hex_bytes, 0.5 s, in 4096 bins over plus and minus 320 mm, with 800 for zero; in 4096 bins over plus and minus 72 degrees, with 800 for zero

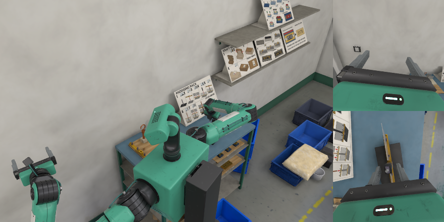R 338 1368 1728, 23 93 30, 79 1 -62, 46. L -518 776 773, -56 7 83, 83 1 56, 110. Base. Camera 1519, -1 59 81, 100 1 0

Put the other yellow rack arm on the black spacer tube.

73B7E872B8277FD7A095F7FF7FE7FD800800800000800800800
